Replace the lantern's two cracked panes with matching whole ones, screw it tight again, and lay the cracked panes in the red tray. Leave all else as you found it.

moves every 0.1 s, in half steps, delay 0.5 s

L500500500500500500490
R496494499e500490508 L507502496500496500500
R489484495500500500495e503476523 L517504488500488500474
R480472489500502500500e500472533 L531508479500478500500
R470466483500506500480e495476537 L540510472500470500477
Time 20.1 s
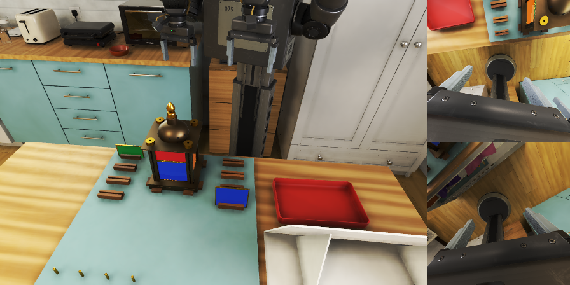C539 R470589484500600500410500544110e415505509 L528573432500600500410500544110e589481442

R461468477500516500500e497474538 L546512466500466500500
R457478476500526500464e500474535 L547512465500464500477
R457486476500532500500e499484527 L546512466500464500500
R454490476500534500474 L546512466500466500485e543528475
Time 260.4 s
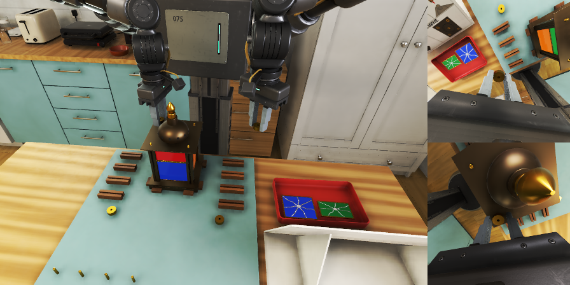C539 R461607413500600500491500400032e405514424 L530594388500600500430500571024e587508407

R500500500500386500500
R500498500500386500500e506486505
R500498500500386500500
R500500500500386500500
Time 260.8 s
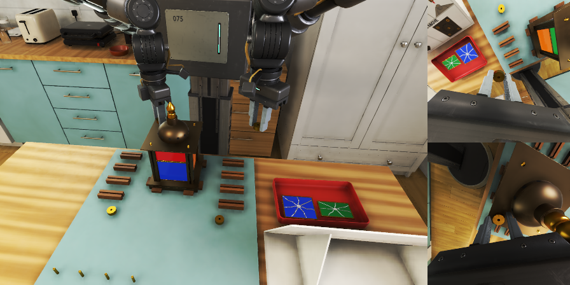C539 R461607413500600500567500426032e406512425 L530594388500600500430500571024e587508407

R501500501500388500500e503488506
R499500501500388500500
R499500501500386500500e504486507
R500500500501388499500
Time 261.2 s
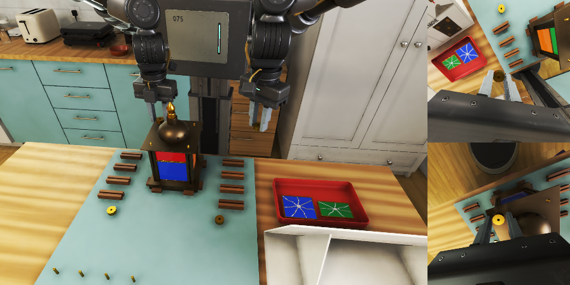C539 R461607413500600500600500498032e408509426 L530594388500600500430500571024e587508407

R500500500501386499500
R500500500500386500500e507486507
R500500500500386500500
R501498501500386500500
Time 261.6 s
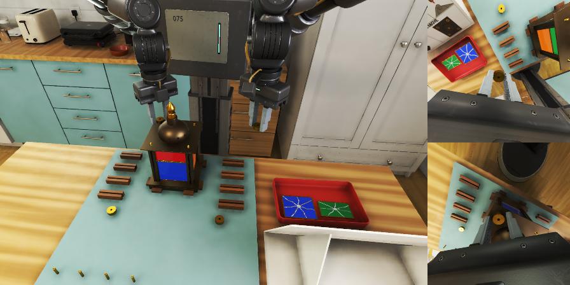C539 R461607413499600500562500579032e409507427 L530594388500600500430500571024e587508407

R499500501500386500500e506488508
R500500500500386500500
R500500500500388500500
R500498500500386500500e507486507
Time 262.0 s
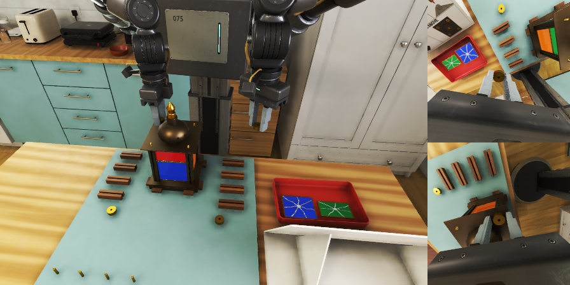C539 R461607413500600500495500600032e410505428 L530594388500600500430500571024e587508407

R499500501500394500500
R500500500500432500500
R500500500500472500500
hold
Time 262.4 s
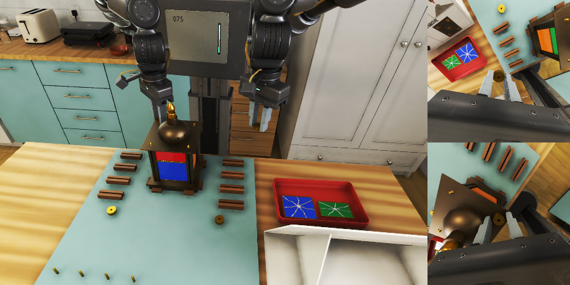C539 R461607413500600500423500564032e412503429 L530594388500600500430500571024e587508407

R500500500500500500483
hold
hold
hold
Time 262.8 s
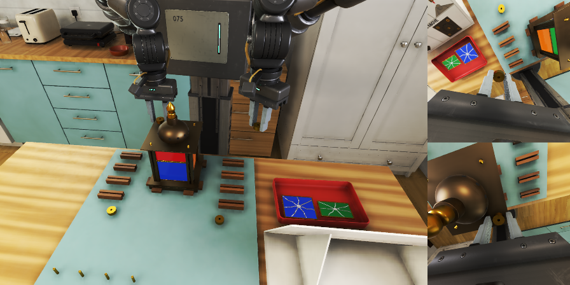C539 R461607413500600500400500508032e413501430 L530594388500600500430500571024e587508407

hold
hold
R500500500500546500500
R500500500500592500500e493506496
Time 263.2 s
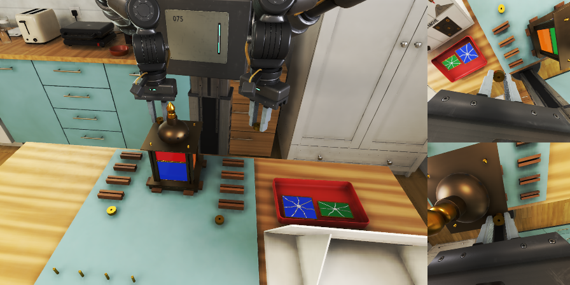C539 R461607413500600500400500508023e413501430 L530594388500600500430500571024e587508407

R500500500500612500500
R501500501500614500500
R501500501500614500500e491510495
R501500501500614500500
R501500501500614500500
R503500500500616500500e491510495
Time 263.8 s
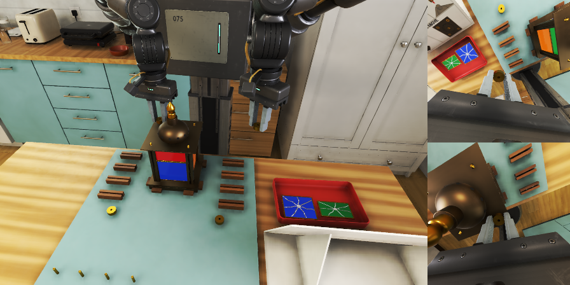C539 R461607413500600500417500556023e412502429 L530594388500600500430500571024e587508407

R501500499499614499500
R501500499499612499500
R501500499500612500500
R501500499500616500500e496508496
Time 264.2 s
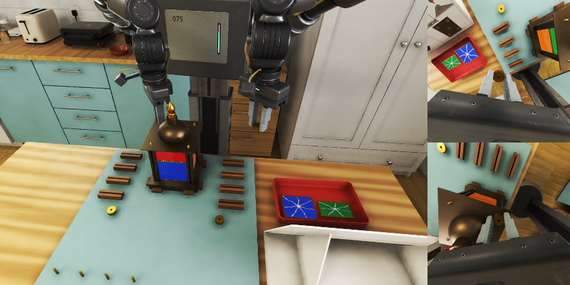C539 R461607413500600500475500597023e410505428 L530594388500600500430500571024e587508407

R501500499500614500500
R501500499500614500500
R501500499500614500500
R500500497499614501500e496508496
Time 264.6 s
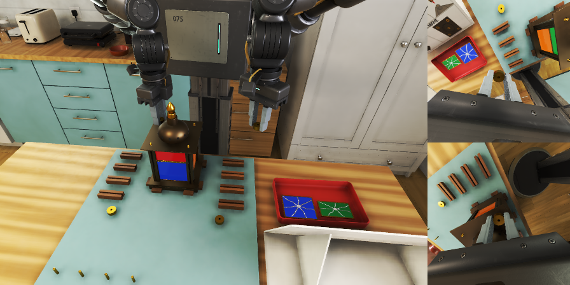C539 R461607413500600500554500584023e408508427 L530594388500600500430500571024e587508407

R500500497499616501500
R500500497499616501500
R500500497499614501500e496506496
R499500499500614500500
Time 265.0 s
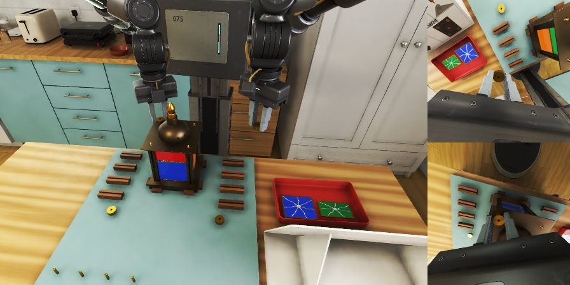C539 R461607413500600501598500518023e407510426 L530594388500600500430500571024e587508407

R499500499500614500500
R499500499500614500500e496508496
R499500499499612501500
R499500499499614501500
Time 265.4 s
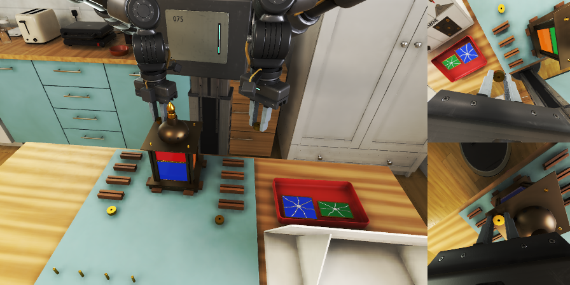C539 R462607413500600500579500439023e406512425 L530594388500600500430500571024e587508407

R499500499500616500500
R499500499500616500500e494510497
R500500500500614500500
R500500500500606500515
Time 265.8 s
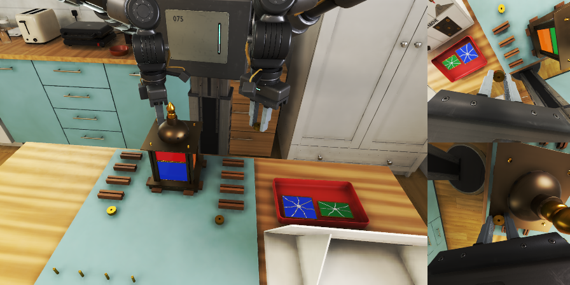C539 R462607413500600500500500400023e405514424 L530594388500600500430500571024e587508407

R500500500500570500509
R500500500500528500500
hold
hold
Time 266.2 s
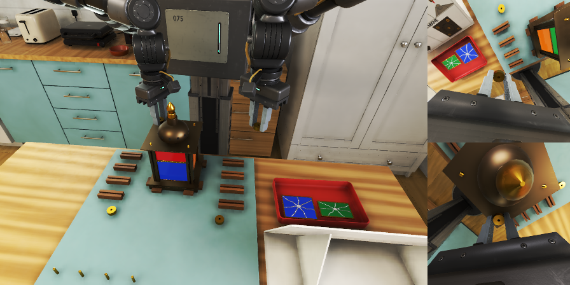C539 R462607413500600500427500432023e405517423 L530594388500600500430500571024e587508407

hold
R499500501500492500500
R499498501500458500500e502490504
R500498500500420500500
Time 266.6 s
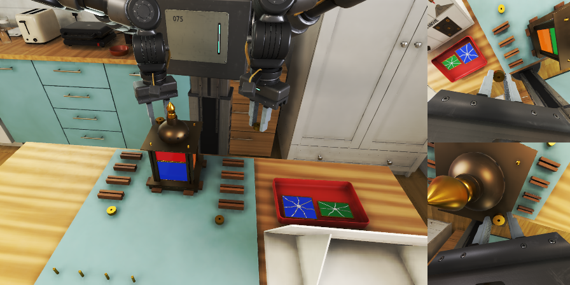C539 R461607413500600500409500458032e404518422 L530594388500600500430500571024e587508407

R500500500500400500500
R500500500500396500500e503486506
R500500500500394500500
R501500501500394500500
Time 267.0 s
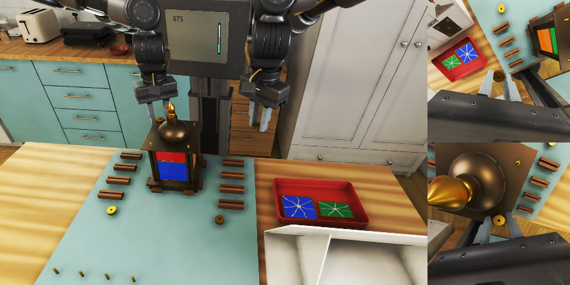C539 R461607413500600500415500447032e404517423 L530594388500600500430500571024e587508407

R500500503500394500500
R499500501500394500500e503488506
R500500500500394500500
R500500500500396500500
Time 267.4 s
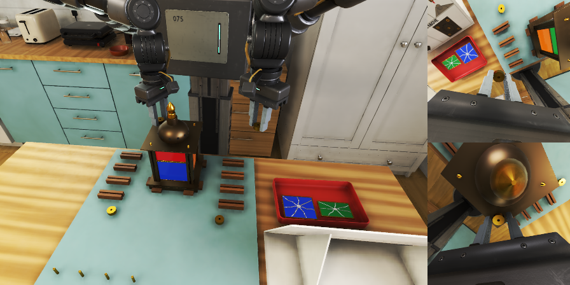C539 R461607413500600500472500404032e405515424 L530594388500600500430500571024e587508407

R500498500500396500500
R500498500500394500500e506486505
R500500500500394500500
R500500500500396500500
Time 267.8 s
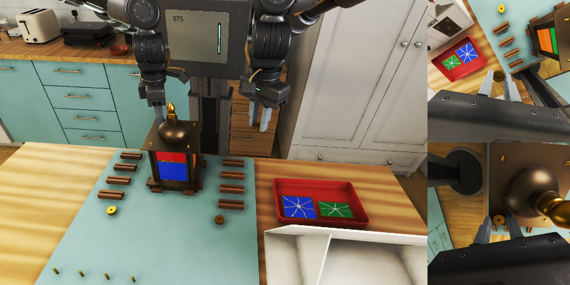C539 R461608413500600500539500408032e406513424 L530594388500600500430500571024e587508407

R500500500500396500500e504486507
R500500500500396500500
R499500501500396500500
R499498501500396500500
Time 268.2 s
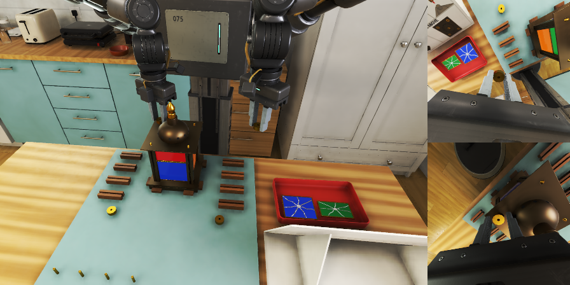C539 R461607413500600500592500460032e407511425 L530594388500600500430500571024e587508407

R500498500500394500500e504486507
R500500500500396500500
R500500500500394500500
R501500501500400500500e506488505
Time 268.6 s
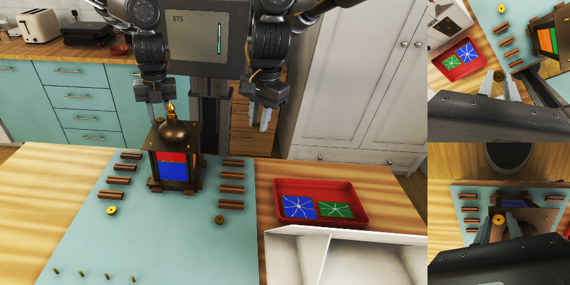C539 R462608413500600500594500534032e408509426 L530594388500600500430500571024e587508407

R499500501500436500500
hold
hold
R500500500500500500482
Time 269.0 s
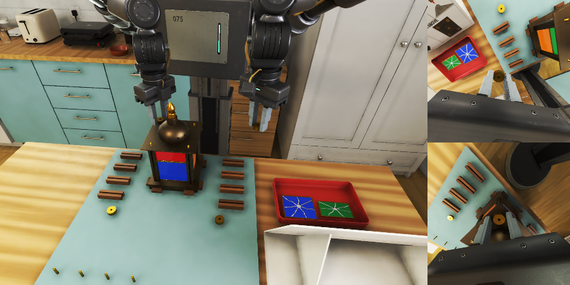C539 R461607413500600500545500589032e409507427 L530594388500600500430500571024e587508407

hold
hold
hold
hold
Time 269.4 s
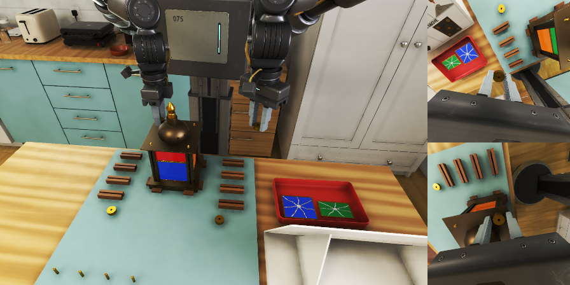C539 R461607413500600500509500600032e410505428 L530594388500600500430500571024e587508407

hold
R500500500500542500500
R500500500500584500500
R500500500500600500500
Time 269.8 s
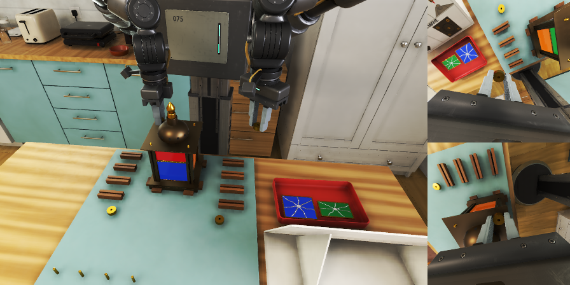C539 R461607413500600500508500600024e410505428 L530594388500600500430500571024e587508407

R500500500500602500500e496506496
R500500500500604500500
R500500500500602500500
R500500500500604500500
R500500500500598500500e494506497
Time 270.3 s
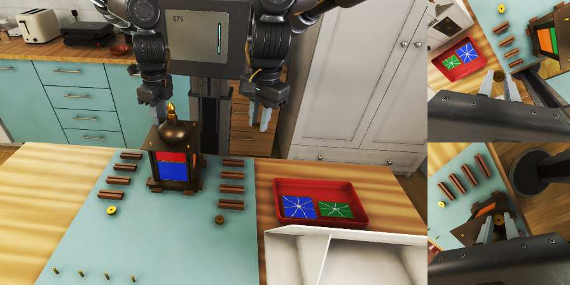C539 R461607413500600500552500585024e409507427 L530594388500600500430500571024e587508407

R500500500500576500500
R500500500500552500500
R500500500500542500500
R500500500500540500500
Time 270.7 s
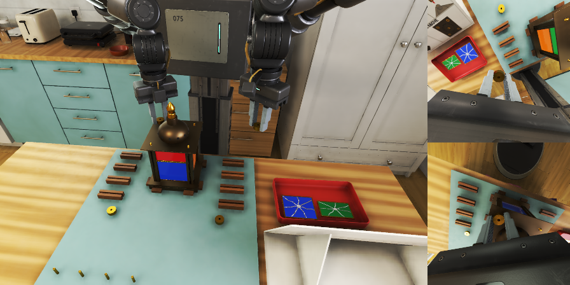C539 R461607413500600500596500527024e408510426 L530594388500600500430500571024e587508407

R500500500500538500500
R500500500500538500500
R500500500500538500500
R500500500500540500500
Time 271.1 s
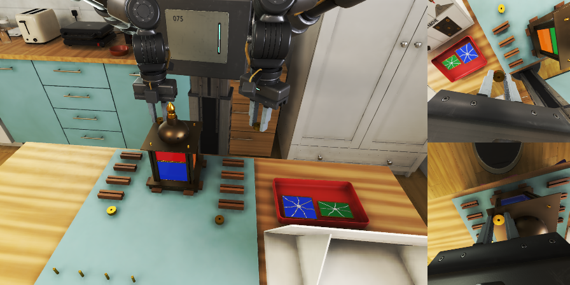C539 R461607413500600500598500482024e407511425 L530594388500600500430500571024e587508407

R500500500500540500500
R500500500500540500500e501498501
R500500500500538500500
R500500500500538500500
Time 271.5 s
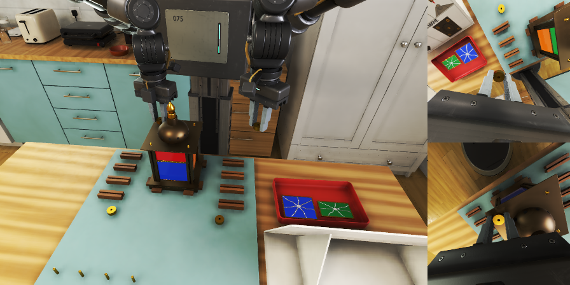C539 R461607413500600500589500455024e406512425 L530594388500600500430500571024e587508407

R500500500500540500500
R500500500500540500500
R500500500500540500500
R500500500500538500500
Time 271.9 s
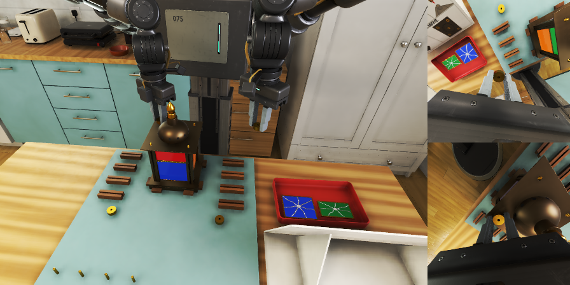C539 R461607413500600500573500432024e406512425 L530594388500600500430500571024e587508407

R500500500500528500500
R500500500500520500500
R500500500499514501500
R500500500499514501500
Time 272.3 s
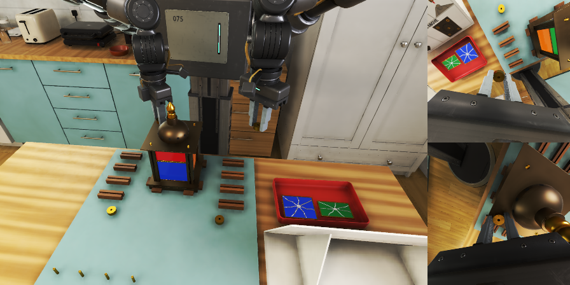C539 R461608413500600500548500412024e406513424 L530594388500600500430500571024e587508407

R500500500500514500500
R500500500500514500500
R500500500500514500500
R500500500500514500500
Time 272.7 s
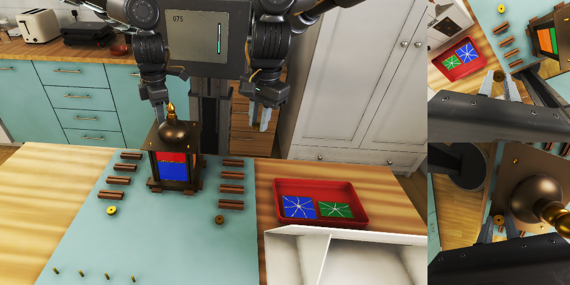C539 R461608413500600500535500406024e406514424 L530594388500600500430500571024e587508407

R500500500500514500500
R500500500500498500500
R500500500500492500500
hold
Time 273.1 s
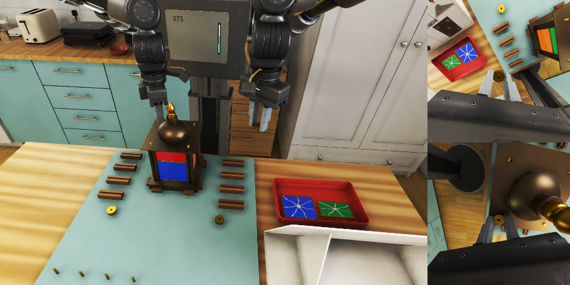C539 R461608413500600500527500404024e406514424 L530594388500600500430500571024e587508407

hold
hold
R500500500500498500515
R500500500500498500508
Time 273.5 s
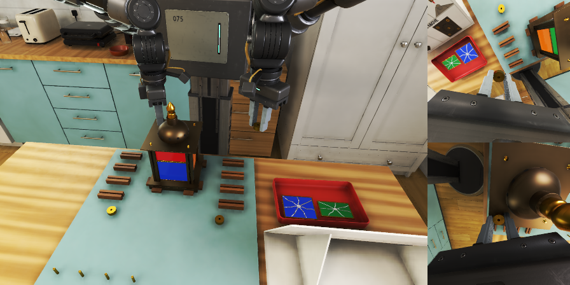C539 R461608413500600500525500403024e406514424 L530594388500600500430500571024e587508407

hold
hold
hold
hold
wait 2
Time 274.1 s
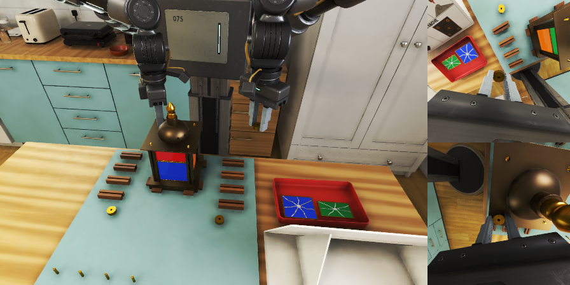C539 R461608413500600500526500404038e406514424 L530594388500600500430500571024e587508407

R500484500 L486498509
R496468502 L471498519500502500500
R477458503500492500500 L451498534500504500500
R453460506500482500500 L435496543500506500500
R427468505500472500500 L421494552500508500500
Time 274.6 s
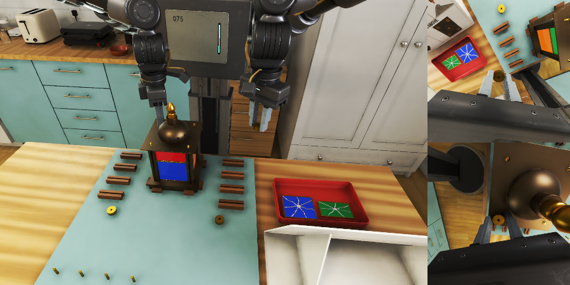C539 R461608413500600500527500404032e406514424 L530594388500600500430500571024e587508407

R411480504500466500500 L415494555500508500500e425480492
R414488498500464500500 L414496556500506500500e419480495
R426492491500464500504 L417496556501506501500e416484498
R442494486500462500500 L421496555501508501500
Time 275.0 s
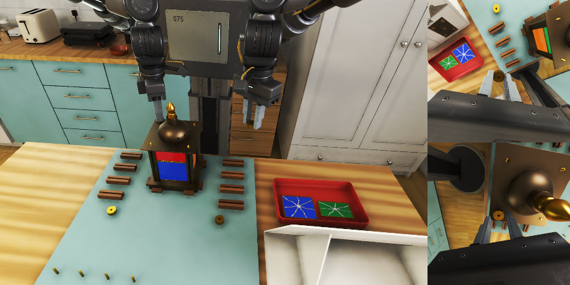C539 R459601413500600500530500405032e401509428 L524594392500600500431500572024e579507405

R451496482500462500500 L426498546501508501500
R455498477501462501500e476498516 L436508527
R457500473501460501500e485498513 L447518510
R458502469499460501500e485500510 L465520497
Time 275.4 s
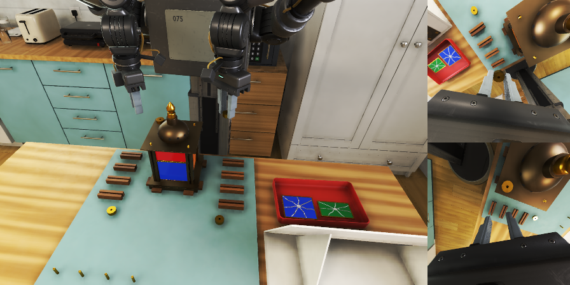C539 R440597413500600500555500417032e386508435 L504593405501600499435501576024e563503404

R461502469499462501500 L481516491
R467500474500466500500 L493510493500502500500
R473500480500472500500 L496506496
R484500488
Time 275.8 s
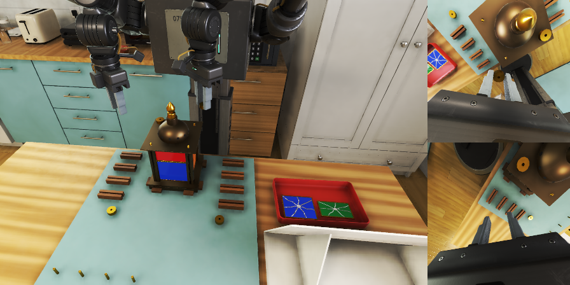C539 R431596409500600501574500433036e380508439 L491594412501600500438500578024e548503403

hold
L500500500
R501500501500498500500
hold
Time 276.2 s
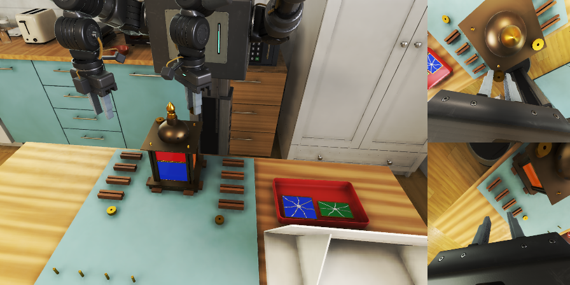C539 R423597403500600501589500454036e377509440 L487597411500600500438500579024e545505402

hold
hold
L501510501
L501522501
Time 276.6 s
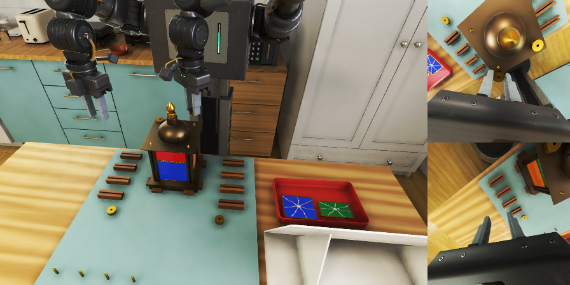C539 R422597402500600500591500458036e377509441 L487597410500600500438500579024e544505402

L503530500
L501530499
L500526500
L500520503
L499514501
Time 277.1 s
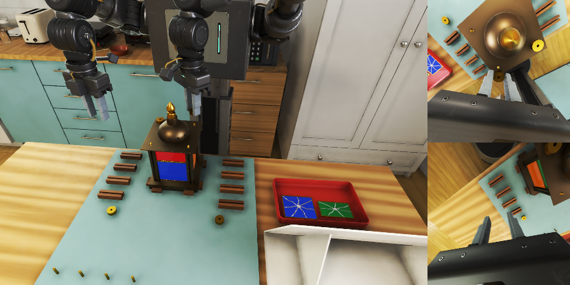C539 R422597402500600500591500459036e377509441 L487600411501600500438500579024e544507401

L500510500
hold
hold
R504506484500498500500 L501500501500544500500e499492504
